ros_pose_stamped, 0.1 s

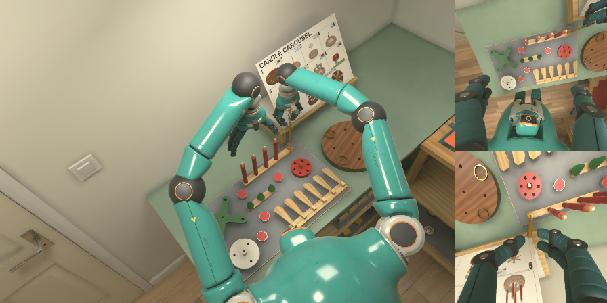R 600 -210 224, -1 -1 -100, -1 100 -1, 18, tips 0 -18 145, 12 17 146, -12 17 146. L 439 -9 415, 0 0 -100, 0 -100 0, 126, tips 0 75 145, 12 -74 147, -12 -74 147. Base. Camera -161 192 1286, 56 -11 -82, -38 -92 -14
right_pose: {position: {x: 0.5997, y: -0.2105, z: 0.2238}, orientation: {x: 0.003, y: -1.000, z: 0.006, w: 0.003}}
right_gripper: {position: 0.0182}
right_thumb: {thumb_x: 0.0000, thumb_y: -0.0184, thumb_z: 0.1454}
right_index: {index_x: 0.0115, index_y: 0.0170, index_z: 0.1462}
right_middle: {middle_x: -0.0115, middle_y: 0.0170, middle_z: 0.1462}
left_pose: {position: {x: 0.4393, y: -0.0086, z: 0.4149}, orientation: {x: 1.000, y: 0.000, z: 0.001, w: 0.000}}
left_gripper: {position: 0.1261}
left_thumb: {thumb_x: 0.0000, thumb_y: 0.0751, thumb_z: 0.1454}
left_index: {index_x: 0.0115, index_y: -0.0740, index_z: 0.1466}
left_middle: {middle_x: -0.0115, middle_y: -0.0740, middle_z: 0.1465}
base: {forward: 0.0000, left: 0.0000, turn_left: 0.000}

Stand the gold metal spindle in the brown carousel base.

right_pose: {position: {x: 0.5994, y: -0.2106, z: 0.1912}, orientation: {x: 0.004, y: -1.000, z: 0.005, w: 0.003}}
right_gripper: {position: 0.0178}
right_thumb: {thumb_x: 0.0000, thumb_y: -0.0183, thumb_z: 0.1454}
right_index: {index_x: 0.0115, index_y: 0.0171, index_z: 0.1462}
right_middle: {middle_x: -0.0115, middle_y: 0.0171, middle_z: 0.1462}
left_pose: {position: {x: 0.4393, y: -0.0089, z: 0.4150}, orientation: {x: 1.000, y: 0.000, z: 0.001, w: 0.000}}
base: {forward: 0.0002, left: 0.0000, turn_left: 0.000}
